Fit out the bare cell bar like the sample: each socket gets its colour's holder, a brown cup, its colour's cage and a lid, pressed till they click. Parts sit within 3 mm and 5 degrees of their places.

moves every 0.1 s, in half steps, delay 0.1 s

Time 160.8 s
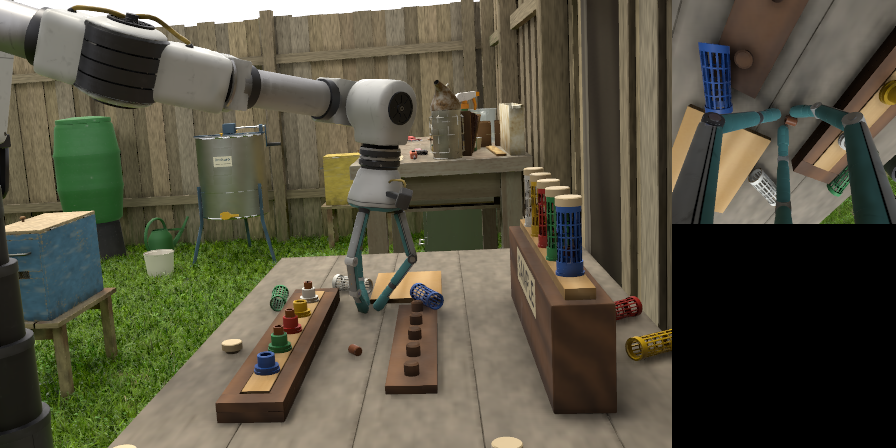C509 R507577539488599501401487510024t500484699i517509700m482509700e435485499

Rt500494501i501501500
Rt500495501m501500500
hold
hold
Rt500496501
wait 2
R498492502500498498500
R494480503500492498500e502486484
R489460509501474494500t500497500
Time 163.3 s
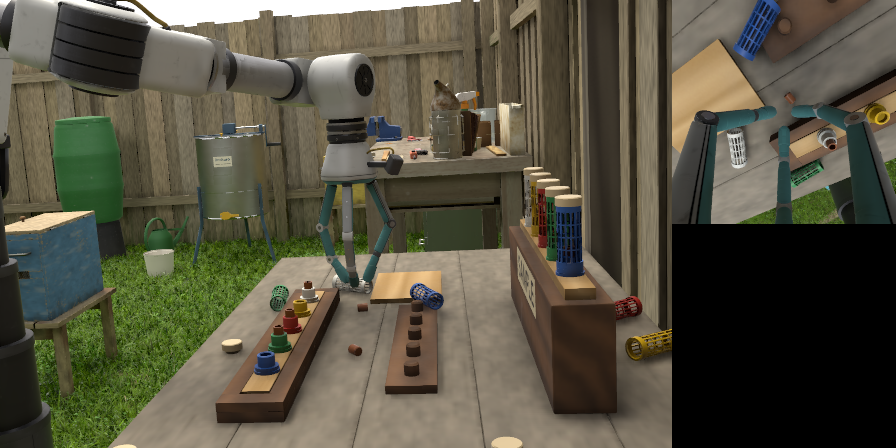C509 R503568544500600500406500467022t500482699i515509699m485509699e433482486

R506496503500556498500
R504498504500546498500
R502498504500530500500
hold
hold
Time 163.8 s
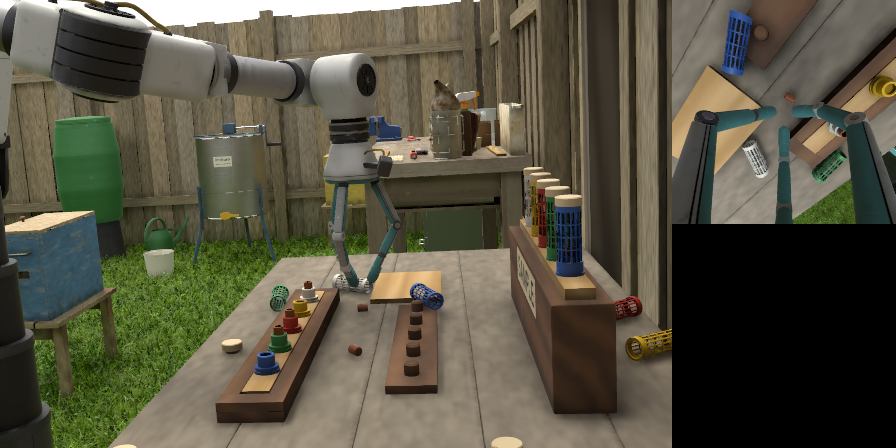C509 R504568544500600500400500495022t500482699i515509699m485509699e433483487

hold
hold
R500504496
R505512489
R510528481
R515538474e499508508
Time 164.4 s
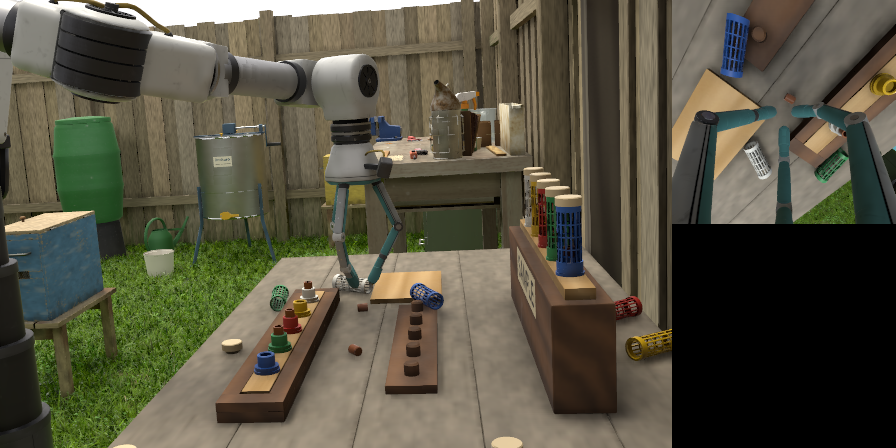C509 R505569543500600500400500496022t500482699i515509699m485509699e433484487

R514542478498498498500
R510540485
R503530494
R502520498t500502500i498499500m501499500
R500508500500500500500t500504500i496498500m503498500
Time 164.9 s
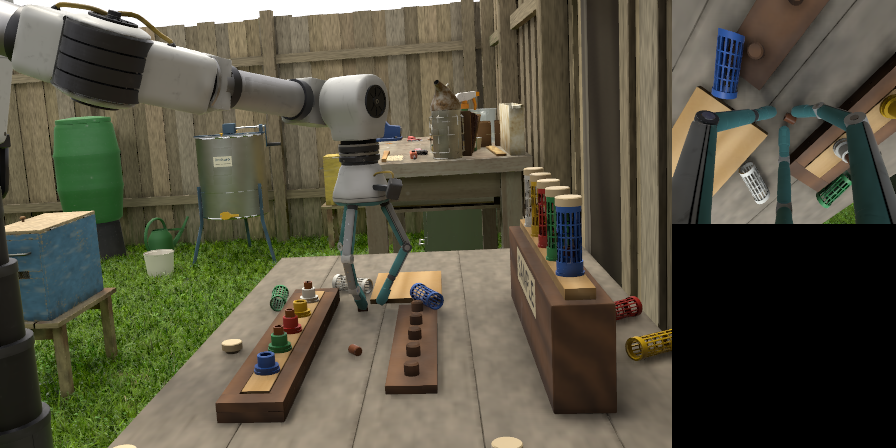C509 R507577539500600500400500495022t500482699i515509699m485509699e432486489

Rt500504500i496498500
R498500502t500504500i496498500m503498500
Rt500504500i496497500m503498500
Rt500504500i496498500m503498500
Rt500500499i498499499m501500500
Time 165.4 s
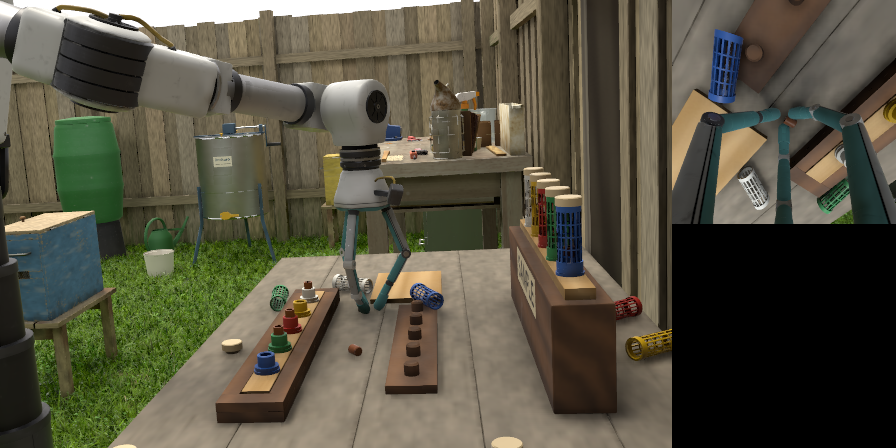C509 R507577539500600500400500495011t500489699i511506700m489506699e432486489

Rt500502499i495497498m505498498
hold
hold
Rt500501500i495498499
hold
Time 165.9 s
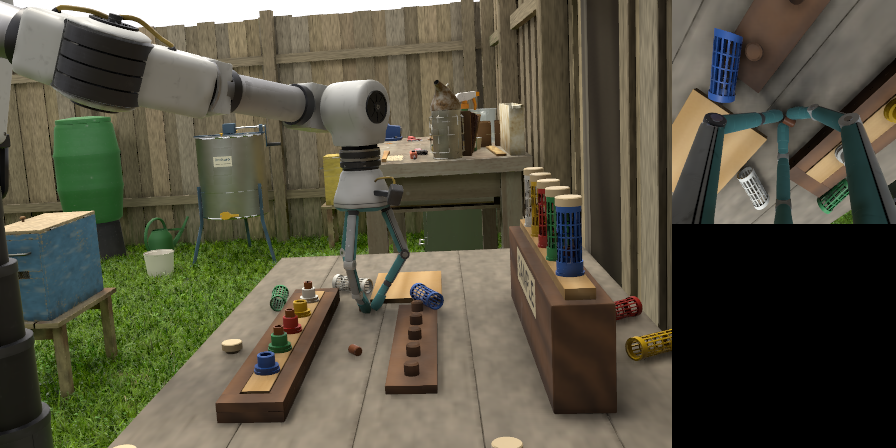C509 R507577539500600500400500495008t500492698i510505699m489505699e432486489

hold
hold
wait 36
R498498502
R498492502500500498500
R496484498502500496500
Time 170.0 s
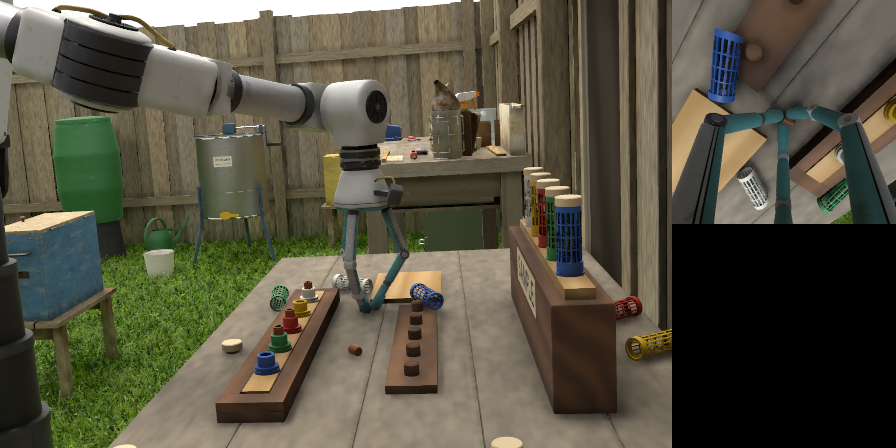C509 R507577539500600500400500495008t500492698i510504699m489505699e432486489

R485466490504498481500i495499498
R469450477508496467500
R449438464510492448500
R434436453514490434500
R423440449515488424500
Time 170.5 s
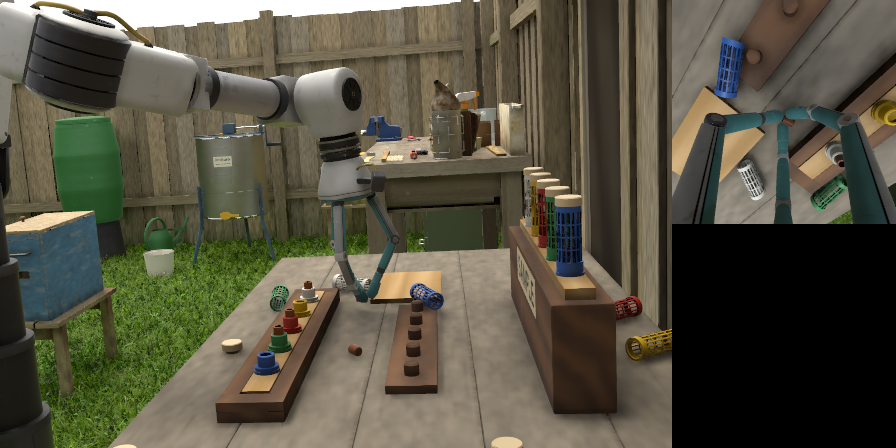C509 R504570535519598503402519493007t500492698i510504699m489505699e422486467

R417448449516488416500
R418462451516488414500
R420478455516488414500
R425492459512488418500
R431502462509490424500
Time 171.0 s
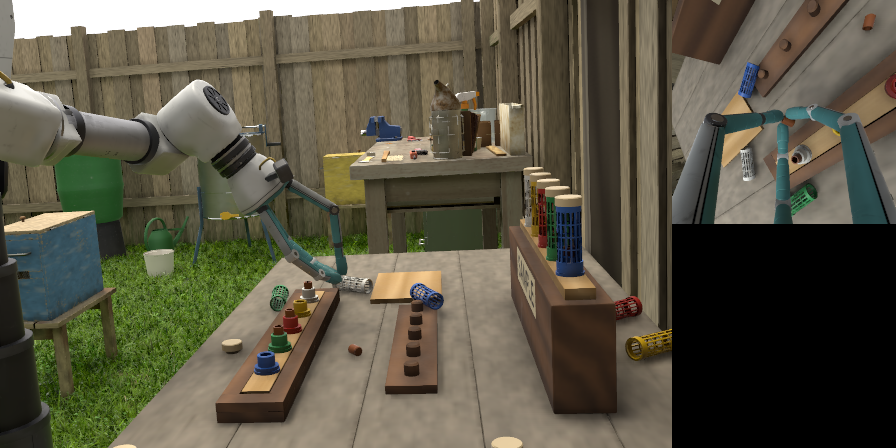C509 R494561525567573514427568491007t500492698i510504699m489505699e389497441

R435508463508492429500
R442512469507492437500
R451514476504492449500
R464514484502494464500
hold
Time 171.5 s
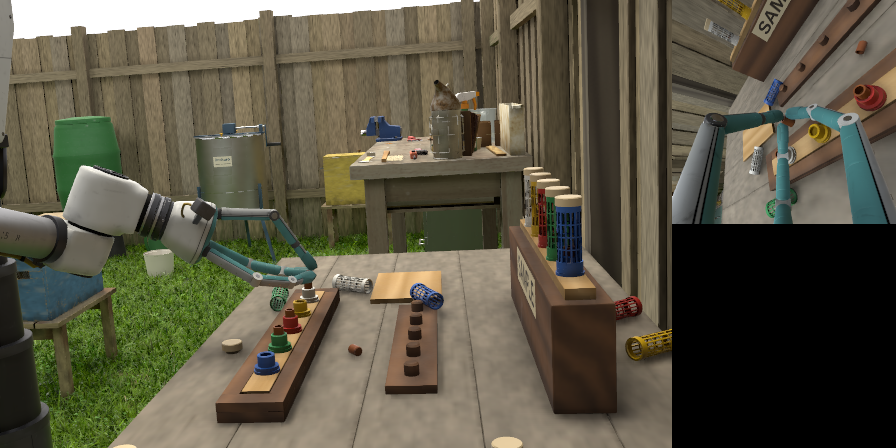C509 R484559519590538521463592493007t500492698i510504699m489505699e364508438

hold
hold
hold
hold
hold
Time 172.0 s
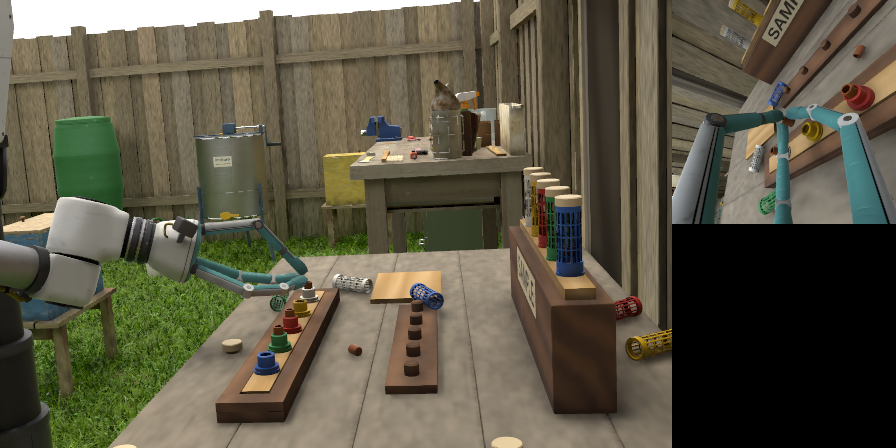C509 R483560518592532522469595493007t500492698i510504699m489505699e361509438

hold
R498498502
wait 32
R498502502
R498510502502500502500
R498518502504500502500
R496524502506500501500
R496524502
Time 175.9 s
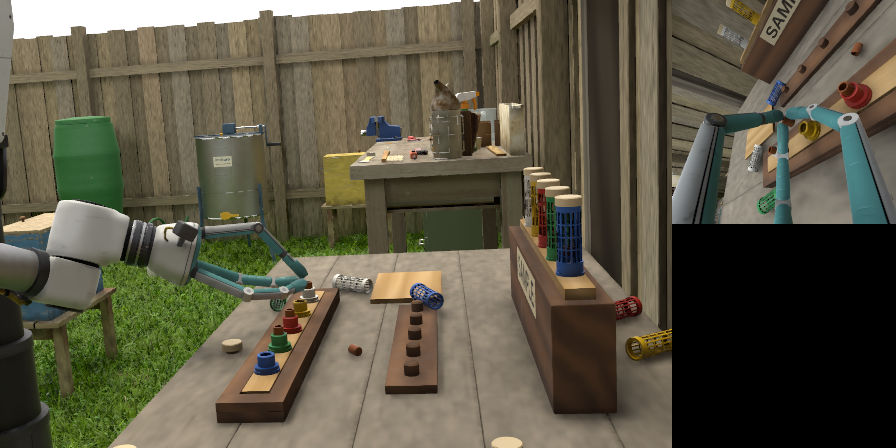C509 R483562518592533522468595494007t500492698i510504699m489505699e361510439

R498520502
R498514502
R498510500
R496506500
R494502501
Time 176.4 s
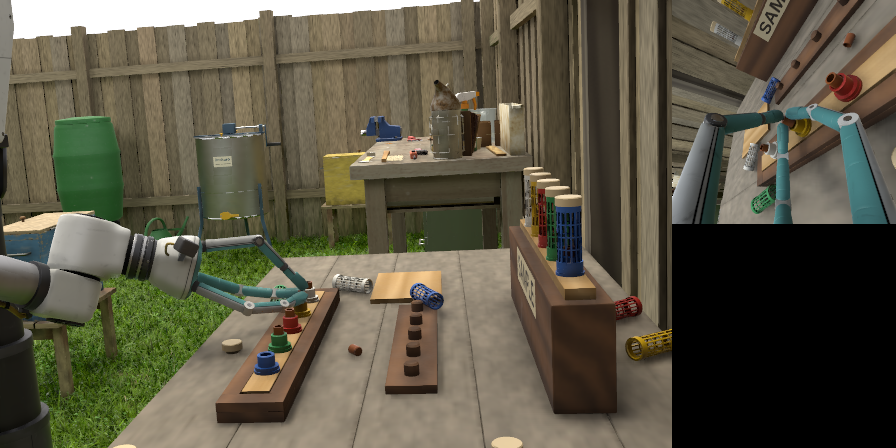C509 R483566518592532523468595496007t500492698i510504699m489505699e360511440

R494500501
R494500501
hold
hold
Rt500497500i498501499m502501499
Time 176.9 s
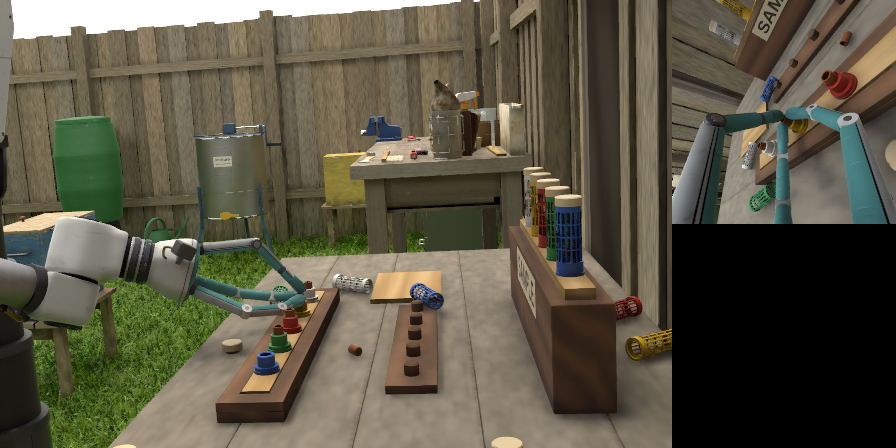C509 R482567518592532523468595496007t500492698i510503699m489504699e360511440

Rt500491501i504504500m497504500
Rt500488501i507506501m494506501
Ri508506501m494506501
Ri505504501m495505501
R498494502500500502500m498502500
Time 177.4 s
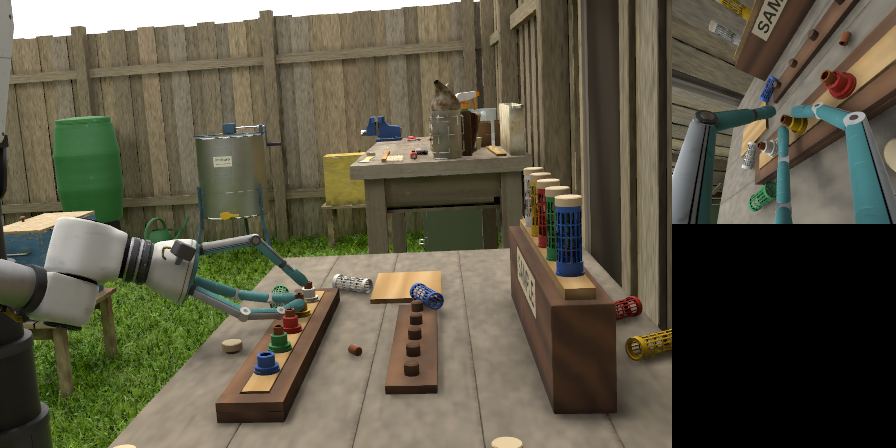C509 R482567518592532522468595496027t500480699i517510699m483510699e360511440

R498486502505502507500m499500500
R500476502508506517500m501499500
R504464504516512534500e535456474
R507458505522518550500t500501500i498499500e557440469
R507462507528524565500t500504500i495497500m504497500
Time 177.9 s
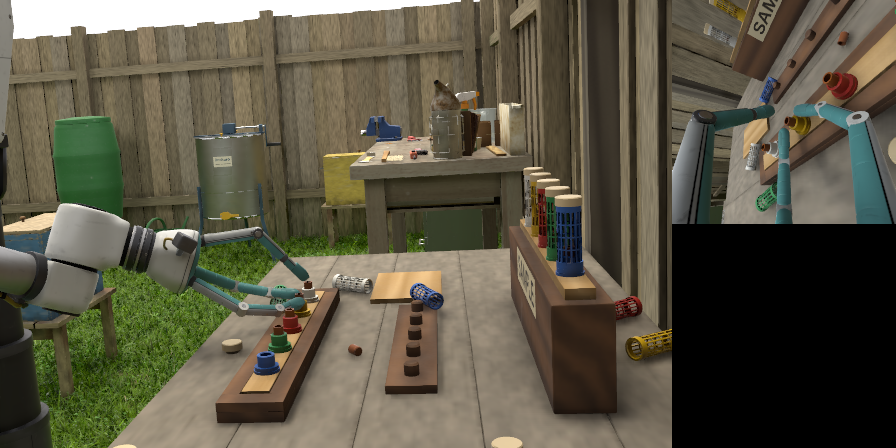C509 R482564517589540521458591502028t500480699i518510700m482510699e364506437

R505474509529530575500
R506482513528536579500t500504500i495497500m504498500
R504488516526540582500t500504500i495497500m504498500
R506488517522544580500t500504500i495497500m504498500
R506488515518548580500t500504500i495497500m504498500
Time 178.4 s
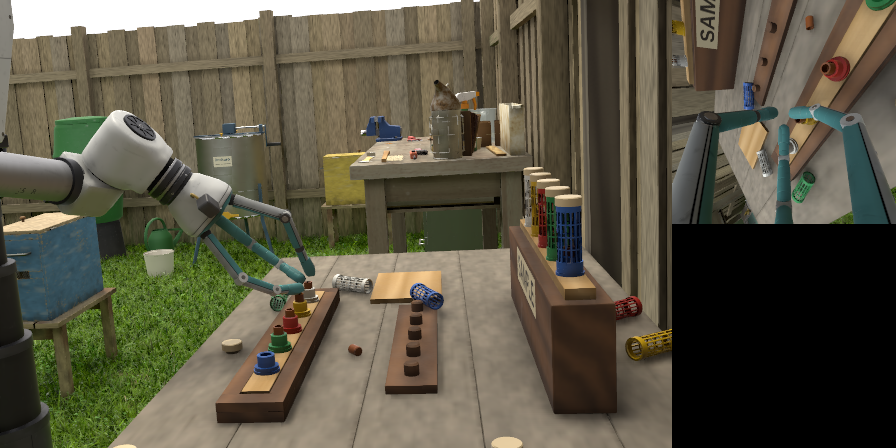C509 R484561518565574515426559531013t500486699i510506700m488507699e383496437

R508488515511552579500t500504500i495497500m504498500
R510488515507554578500t500504500i495497500m504498500
R512488517503558574500t500504500i496498500m504497500
R512486517498558571500t500504500m504497500
R510488515495550559500t500504500m505497500
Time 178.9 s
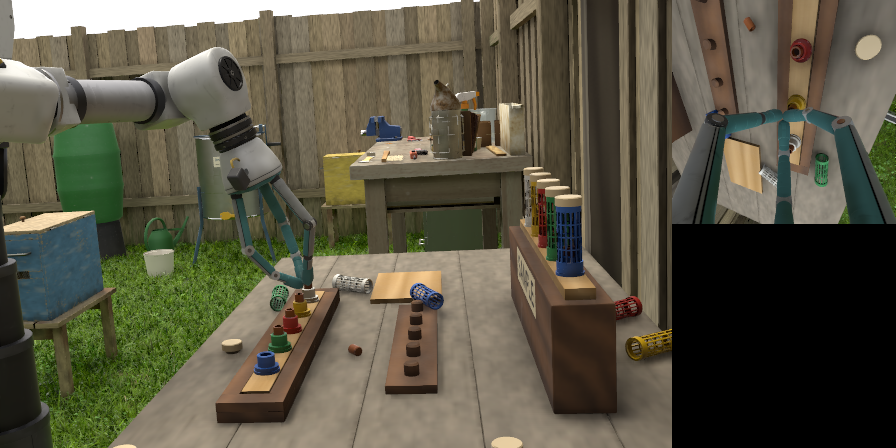C509 R484561519525597505424516563001t500492699i504502700m493504700e406490450

R506488513493538545500t500505500
R503492508495524529500t500504498i493496497m506497497
Rt500505498i492495497m508496497
Rt500505498m508496497
R498498502i492495497
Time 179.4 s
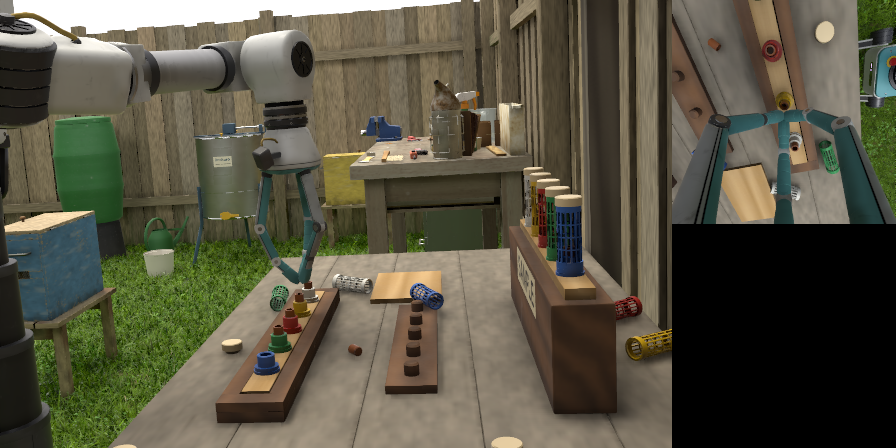C509 R483560520500600500437500577000t500494699i504503700m495503700e415488458

R498498502
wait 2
R495502495
R495508489
R492516487
R495524491
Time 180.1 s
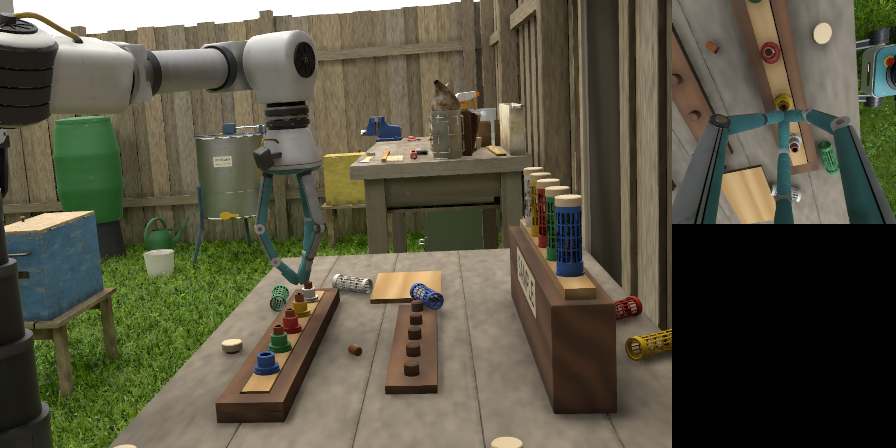C509 R483561519500600500437500578000t500494699i504503701m495503700e415488457

R496530496i493495497m507496497
R498532500
R498530502
R498536502i493496497
R498534500i492495498
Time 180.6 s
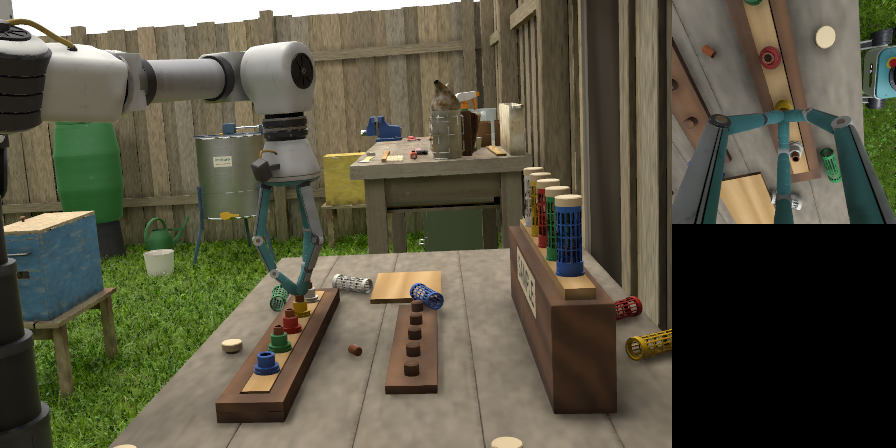C509 R483564518501600500437500578000t500494700i505502699m495502699e414490458

Rt500505498
Rt500506498i489495498m508496498
Rt500508497i487493497m510495497
hold
hold
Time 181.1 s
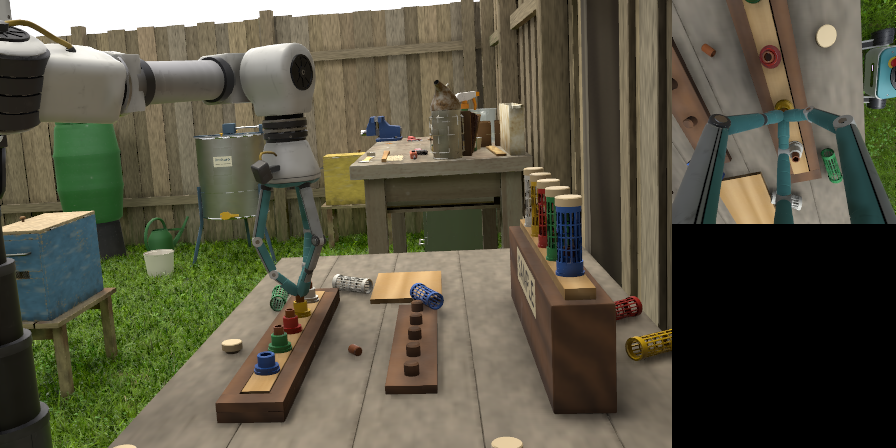C509 R483564518501600500437501578000t500494699i505502698m495502699e414490458

R496516498t500507497i488494497m509495497
R496502498t500500499i496499499m502499499
R498498500t500493500i506504501m494504501
Rt500490501i510506501m491506501
hold
R494494503i507504501
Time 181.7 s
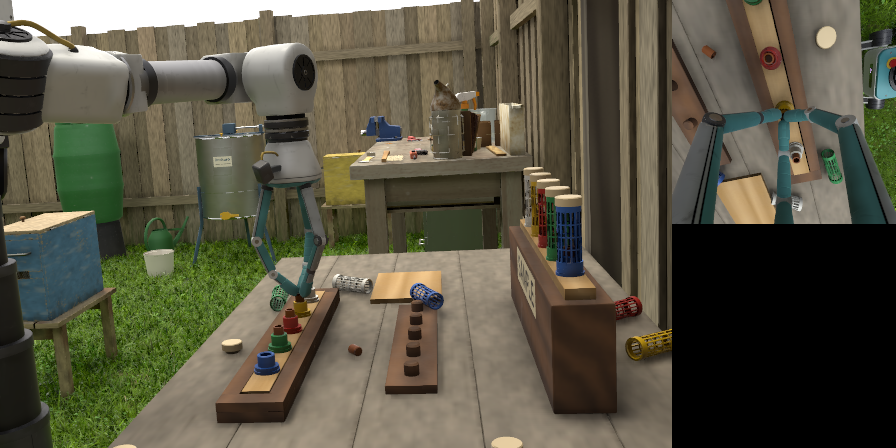C509 R483565518500600500437500578014t500485700i511506699m489507699e414490457

R496486504t500499500
R501476508
R512468531500496496500
R527464559501492492500t500498500i502501500m498501500
R546470597500486486500t500492500i507504500m493504500
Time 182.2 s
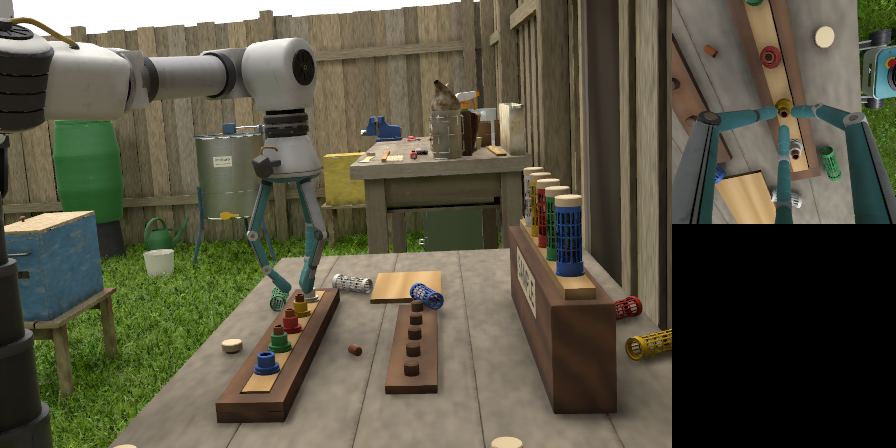C509 R484562520501600500436501577020t500483700i515508699m486508700e416488459

R561482626502484482500t500492500i507504500m493504500
R570500647501480478500m495503500e558504600
R575514654501480476500
R575526654499480474500
R572534647499482476500
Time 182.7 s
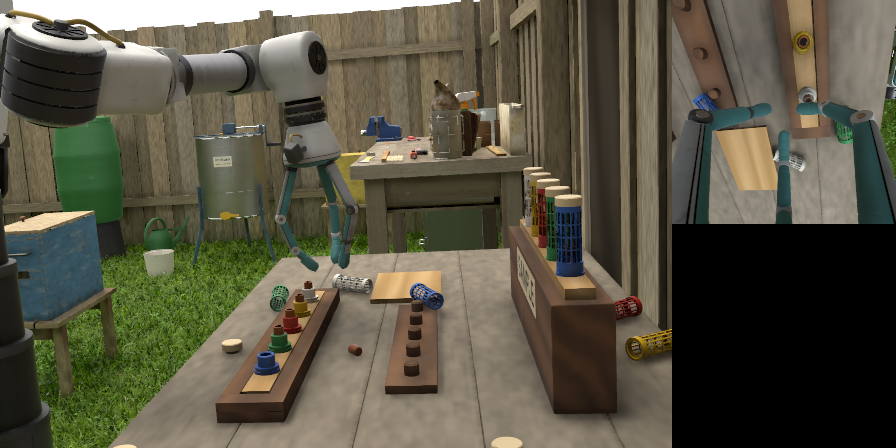C509 R497560544513599502428508569037t500475700i522513700m478512700e427489478

R557532620500484480500
R541524588500488484500
R522514552
R511506525
hold
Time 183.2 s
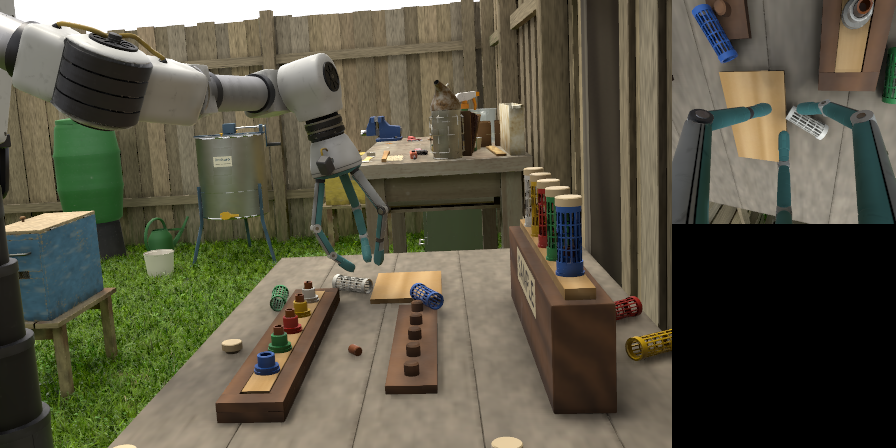C509 R508565564523597502424517563037t500475700i522513700m478512700e431491492

hold
hold
hold
R498508502
R498520502
R498536502
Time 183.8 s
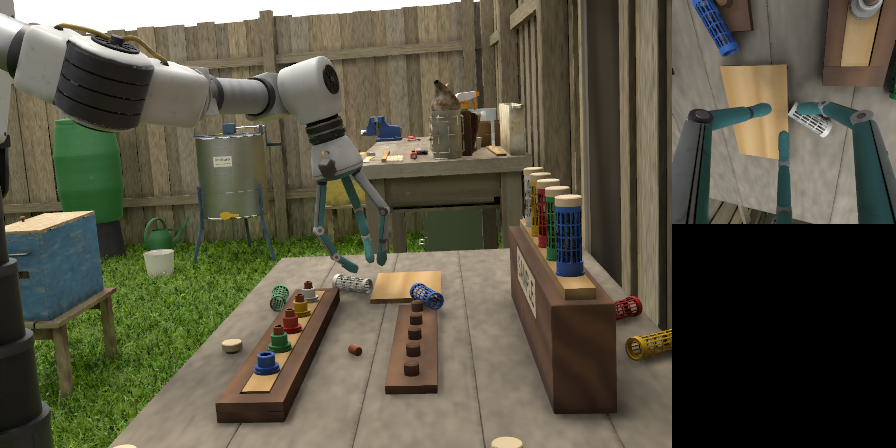C509 R508567564524597503424517563037t500475700i522513700m478512700e431492493

R496546502
R496544502
R498534500
R498522502
R498514502t500504500i497499500m503498500
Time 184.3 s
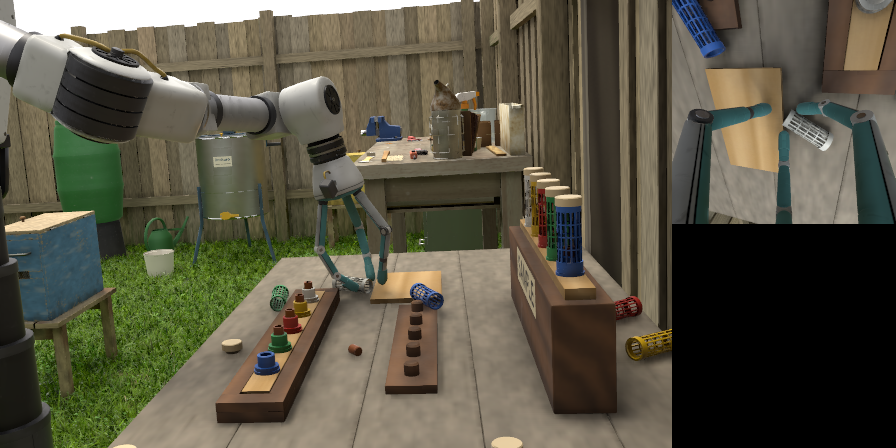C509 R508574564524597503424517562037t500475700i522513700m478512700e429495494

R498508502t500506500i496498500m505497500
Rt500506500i496497500m505497500
Rt500505500i496497500m505497500
Rt500501500i499499500m502499500
Rt500504498i494497498m507497497
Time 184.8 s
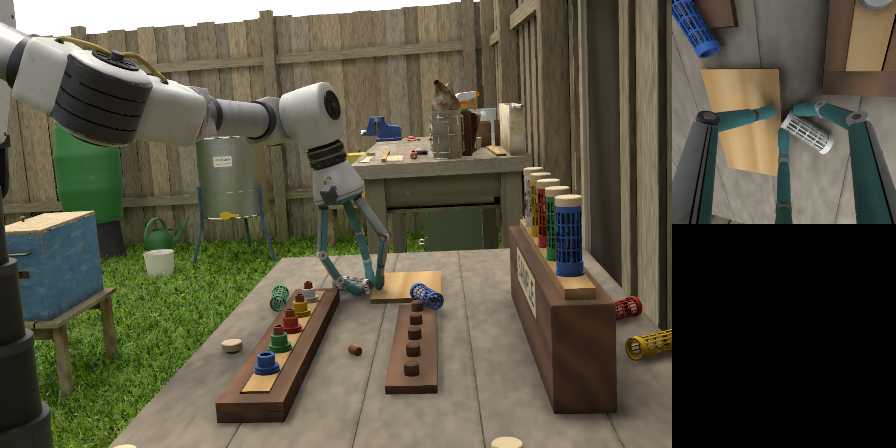C509 R508576564524597503424517563025t500483700i518510700m483509700e429496494

Rt500505498i492496497m508496497
R498492500
R496484498500500498500
R491460491501492488500
R484440480499482478500
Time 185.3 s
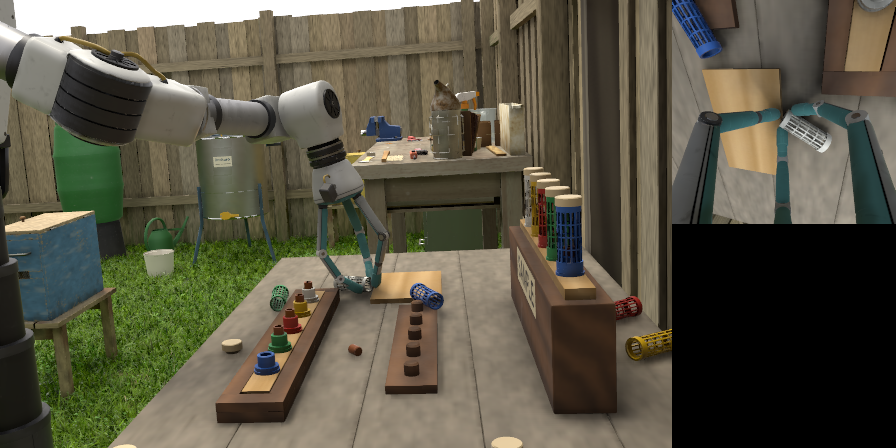C509 R508574564526597503424518562019t500488698i517507699m484506699e429495493

R473416463498468462500
R464400448496458448500
R456394439492452436500
R452398437488450431500
R450422437484452429500
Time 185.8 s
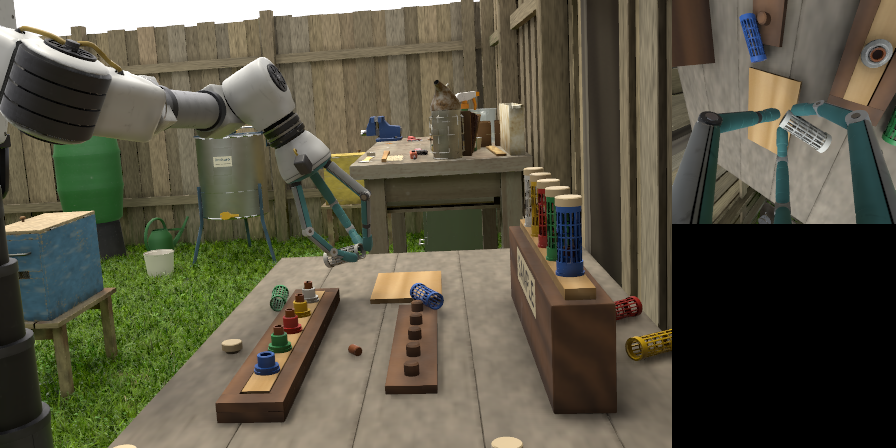C509 R504555554555583510421547540019t500488698i517507699m484506699e419493468

R452448437479454428500
R452476437475458426500
R454494439473462425500
R455506441469466425500
R457510445469470427500e394534442
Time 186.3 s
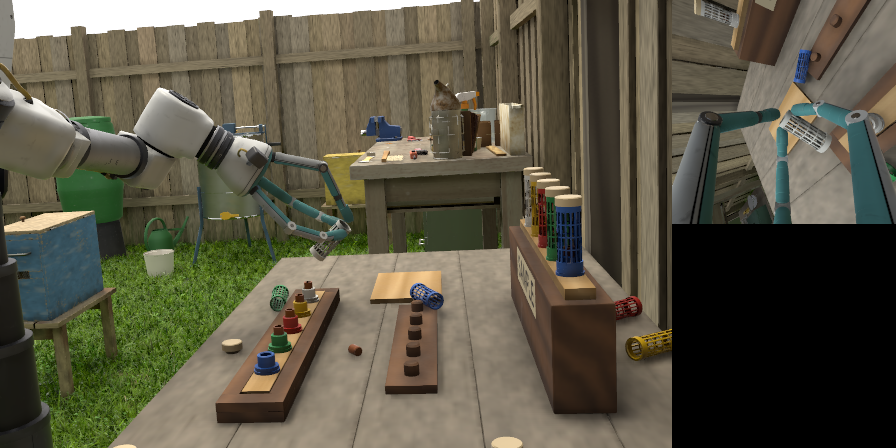C509 R498547542584551518447584511019t500488698i517507699m484506699e399498448

R463512456473478441500
R472512469479484456500
R482508484487490473500
hold
hold
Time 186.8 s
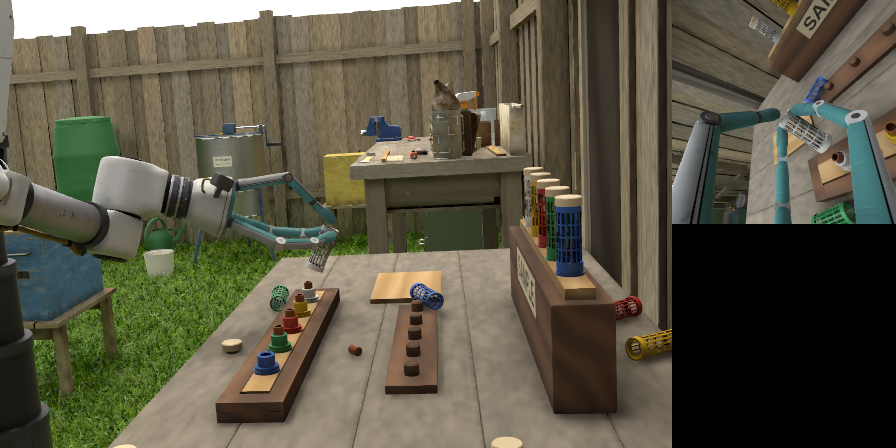C509 R493547536593528522472596494019t500488698i517507699m484506699e388501443

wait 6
R500496502
hold
hold
hold
R495504507
R491510511
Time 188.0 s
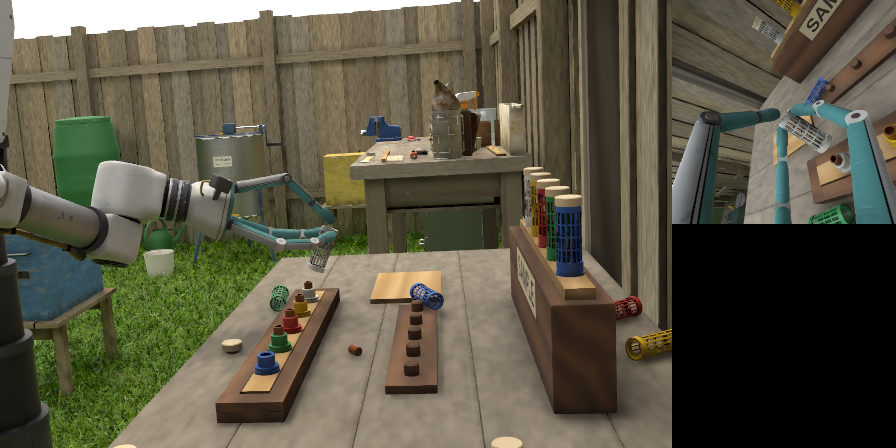C509 R493547535594528522473596494019t500488698i517507699m484506699e388501443

R486520516498500500500
R484526520
R486528516498500498500
R491526511
R493518505
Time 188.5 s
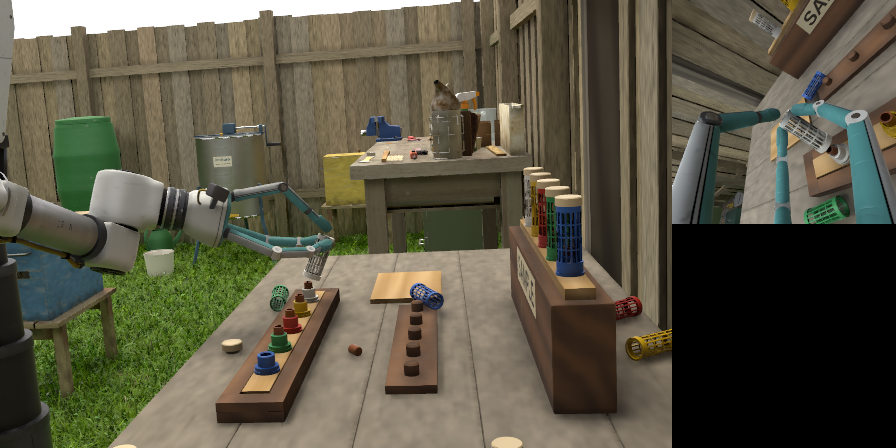C509 R491552538594527522473596493019t500488698i517507699m484506699e388505445

R490510501
R484504500
R477500497
R471498495
R467500496
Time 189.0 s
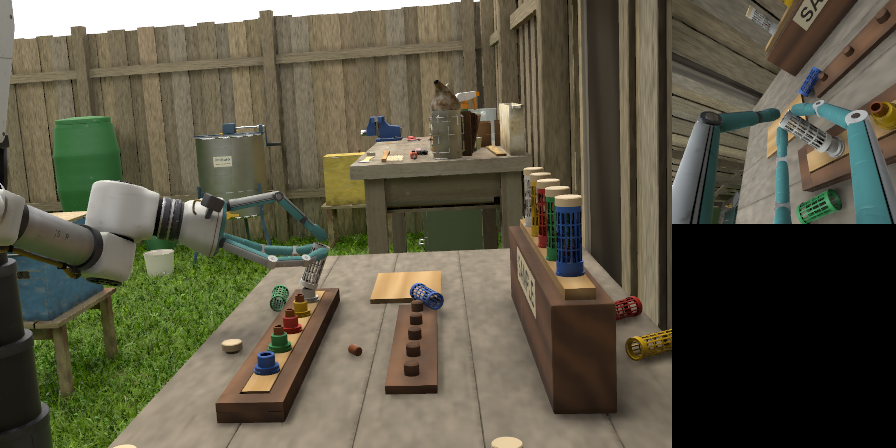C509 R489554538594527522474596493019t500488698i517507699m484506699e386505445

R469504496
R475510497
R484512498
R492510501
R496506502t500497500i496500499m504501499
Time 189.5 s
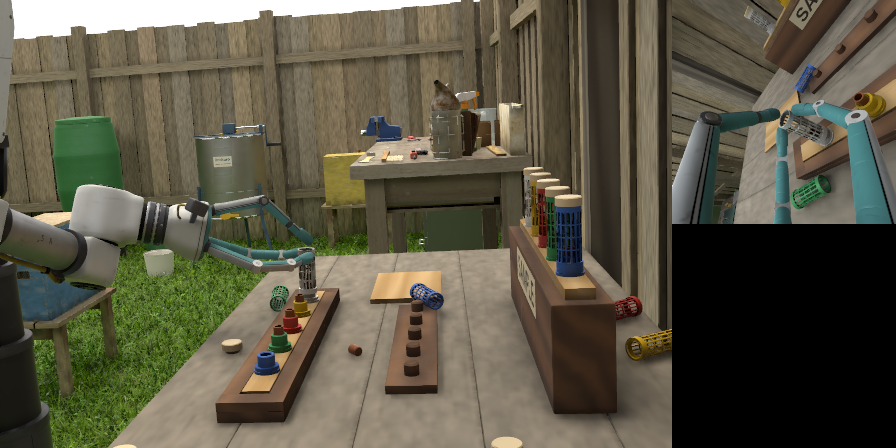C509 R484555536594527522474596493019t500488698i517507699m484506699e383506444

Rt500491501i501503500m498504500
Rt500488502i504505501m494506501
Ri504505501m494506501
hold
Rm499501500
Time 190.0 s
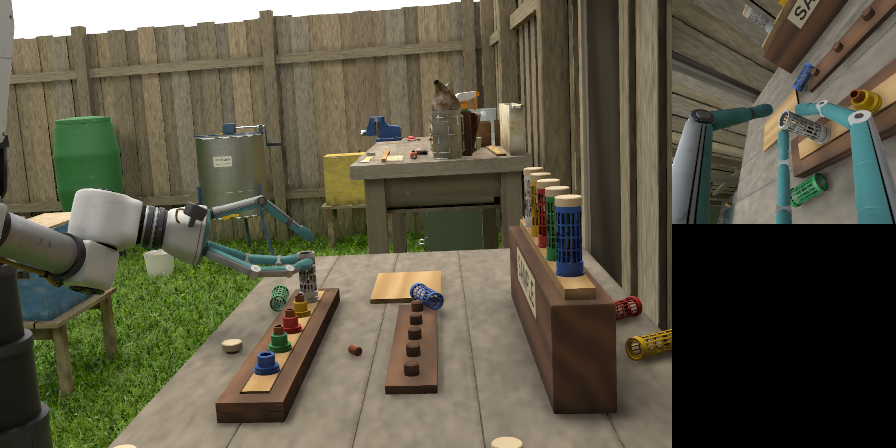C509 R484556537594527522474596493036t500476700i521512700m478512700e383506444

hold
R498496502500502502500
R500488502503502508500
R500478502506504519500
R504464502514510537500e520462484
R504456504522516554500t500504500i497498500m503498500e538448483
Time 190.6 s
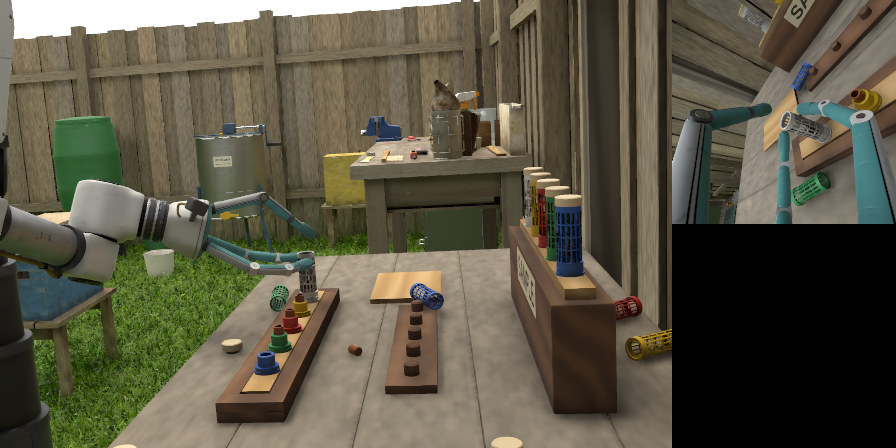C509 R484554536592534521466594497037t500475700i522513700m478513700e384504443

R507460507526522567500t500506500i495497500m505497500
R505470511527526575500t500506500m505497500
R506478513526532580500t500506500i495497500m505497500
R506482515524536582500t500506500i495497500m505497500
R508484515520542582500t500506500i495497500m505497500
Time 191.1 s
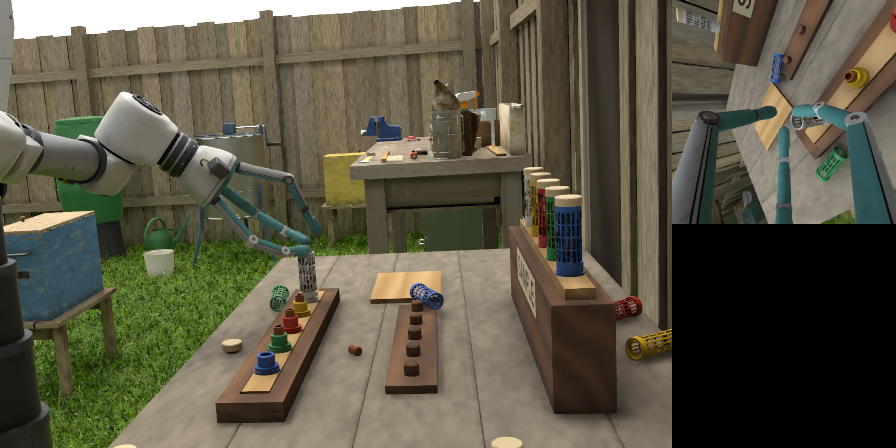C509 R486551537570569515429567522019t500485700i514508700m486508700e397493444

R508486515516544581500t500506500i495497500m505497500
R508486515512548581500t500506500i495497500m505497500
R510486513507550580500t500506500i495497500m505497500
R510486513501554578500t500506500i495497500m505497500
R510486515499552573500i495497500m505497500
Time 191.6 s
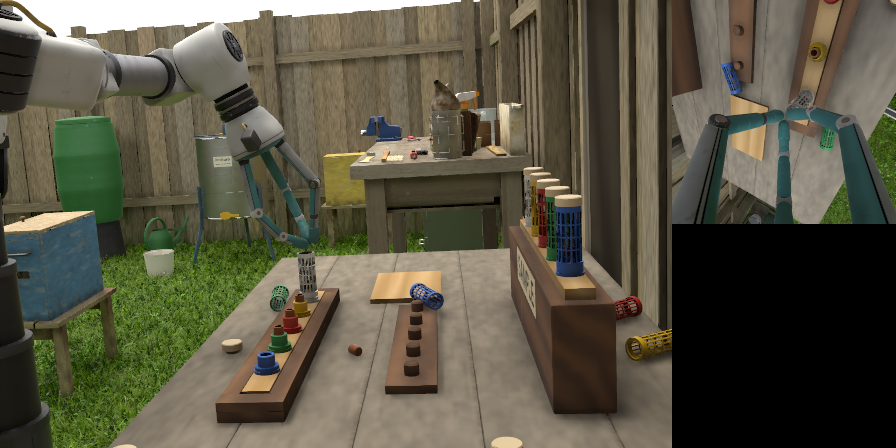C509 R486550537530595506418522552001t500495700i507504700m493504700e416483456

R508488515495544561500t500502499i498498499m502499499
R504490514495534545500t500507498i493496497m507496497
R501492508495522529500i493496497
hold
Rt500506498
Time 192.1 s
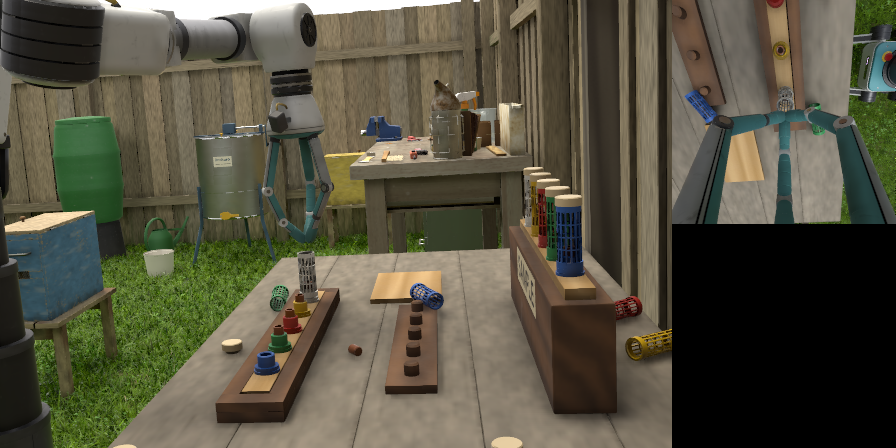C509 R486549539501600500428500570000t500496700i505504700m495504700e426479468

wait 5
R498500502
Rt500505498
hold
hold
R495504495
R493512489
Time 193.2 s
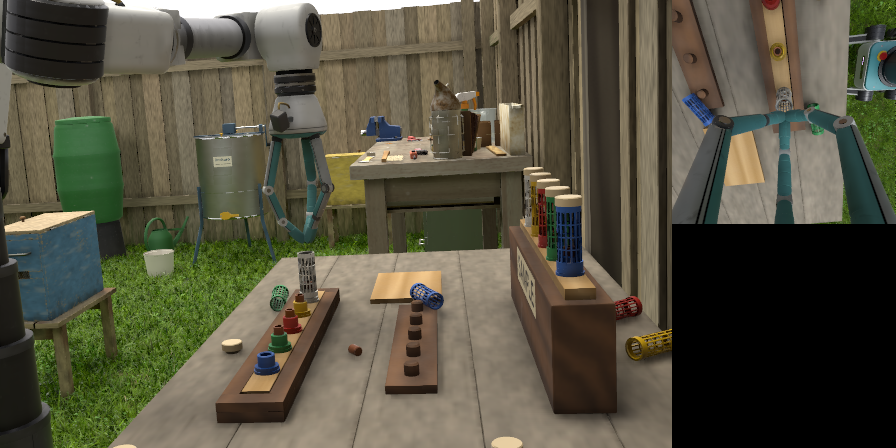C509 R486550539500600500429500570000t500496700i505504700m495504700e426479468

R493520489
R495528491
R496532496i494496498
R496534498
R496530498
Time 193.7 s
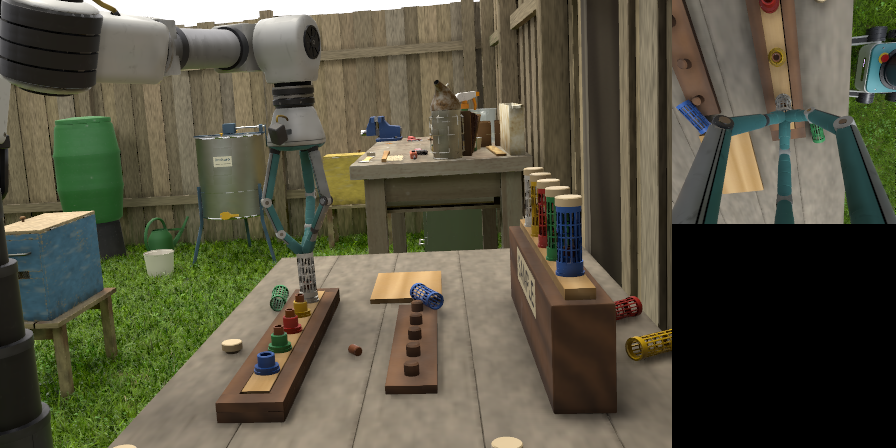C509 R485554537500600500428500570000t500496700i505504699m495504699e425481467

R494534499t500507497i493495497m507495497
R496534498t500509496i490493496m511493496
Rt500509496
Rt500510497
Ri490493497
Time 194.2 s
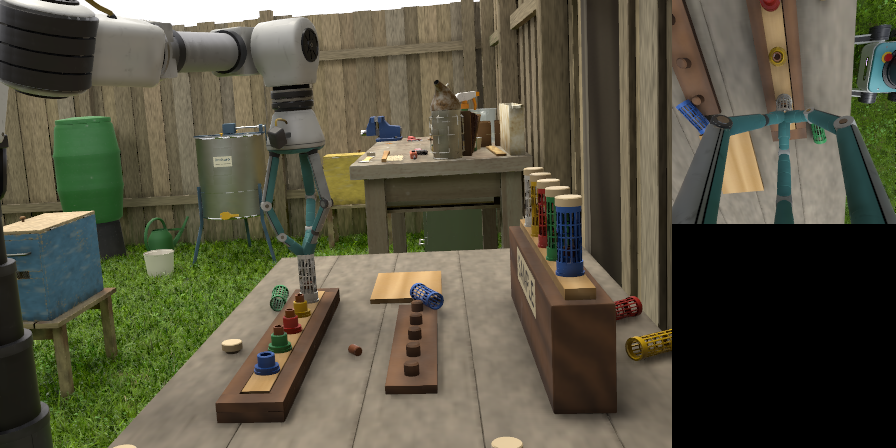C509 R485555537501600500428500570000t500496699i504503698m496503698e425481467

hold
hold
R494512499t500508497i492494497m509494497
R494496499t500501498i498498499m502498499
R494494499t500492500i506503501m495503501
Rt500490500i509504501m492505501
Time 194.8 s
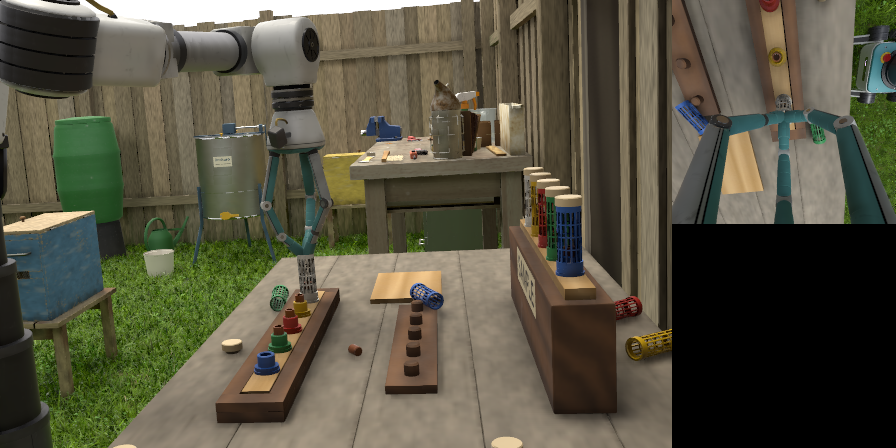C509 R485555536500600500428500570000t500494698i505503698m495503698e425481467

R496494500t500491501i509505501
R496494500t500491502i508505502m492505502
R496488502500502500500t500492502i508505502m493505502
R494480503500510500500t500489502i509506502m491506502
R489466509500528498500t500488501i508505501m487509502e502486496
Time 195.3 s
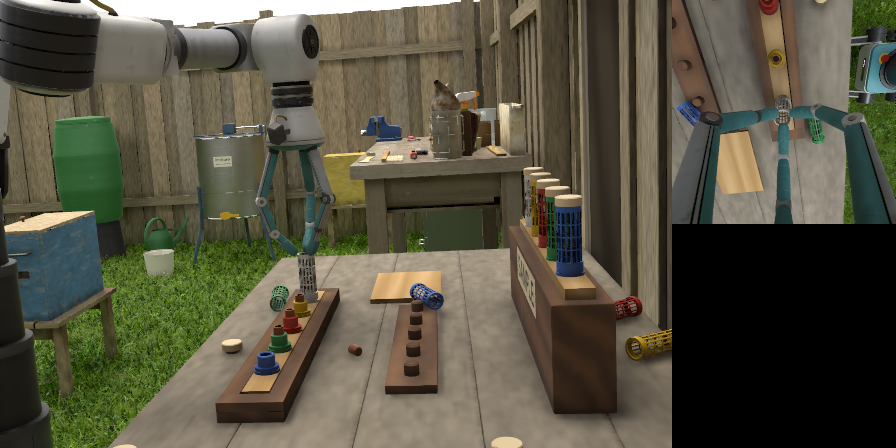C509 R484553536500600500429500571022t500482700i516509700m485508699e424481466

R484458516500550498500t500489500i509505500m487508500
R479464523500570498500t500488500i511506500m489506500
R475478525500584498500t500487499i513507499m490506499
R475490527502590498500t500485500i514508500m488506500
R473494529502594496500t500485500i513508500m487507500
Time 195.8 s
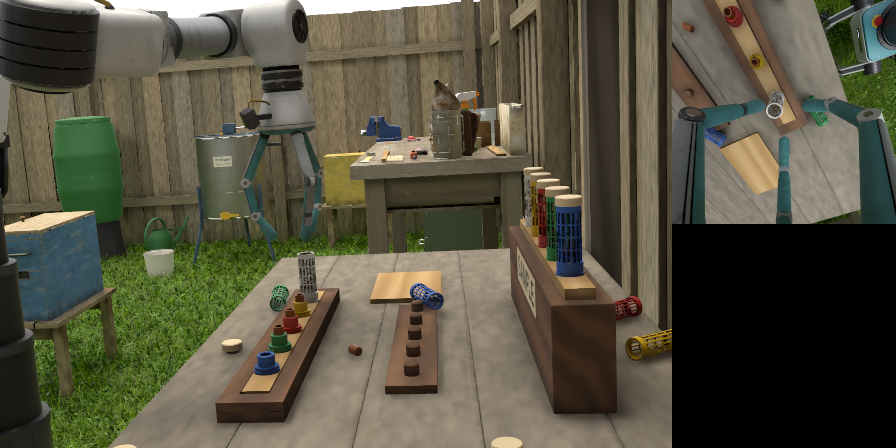C509 R481548540502600500466501594065t500461700i534519700m466520700e425481467

R473498529502596496500i509505500
R471498530502596496500
R473498527504596498500
R473498527504596498500
R473498527506596497500
